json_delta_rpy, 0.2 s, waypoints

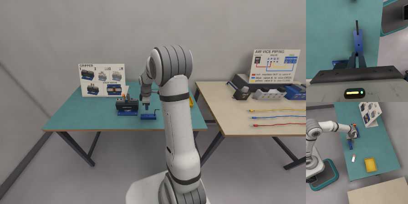R 568 3 107, 0 0 -100, -96 28 0, 8. Base. Head -17 41. Camera 3 126 669, 72 -21 -66, -29 -96 0

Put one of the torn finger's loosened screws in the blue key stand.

{"arm": {"position": {"x": -10.0, "y": -6.3, "z": -30.3}, "rotation": {"roll": -0.2, "pitch": 0.2, "yaw": 0.0}, "grip": 0.00}, "base": {"forward": -0.3, "left": 0.0, "turn_left": 0.0}, "head": {"pan": 0.0, "tilt": -0.1}}
